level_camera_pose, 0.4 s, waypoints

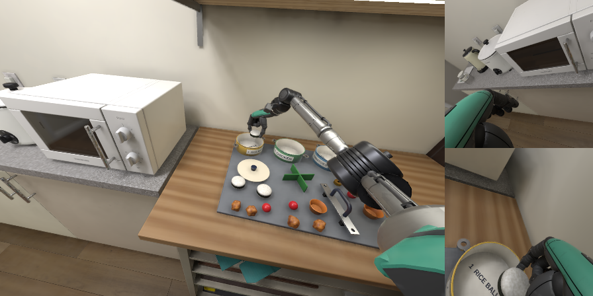R 175 366 633, 0 100 0, -66 0 75, 27, tips 15 16 124, 15 74 125, 6 44 67, -10 41 60, -21 41 55. L -437 147 116, 0 100 0, 52 0 -85, 96, tips 15 12 123, 21 -106 124, 4 -106 125, -13 -107 122, -28 -104 102. Base. Camera 460, 3 59 81, 100 -5 0
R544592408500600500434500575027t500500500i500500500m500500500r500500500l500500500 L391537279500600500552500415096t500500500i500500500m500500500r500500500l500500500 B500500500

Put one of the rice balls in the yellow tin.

R545591411501600501434500575013t500505499i500496499
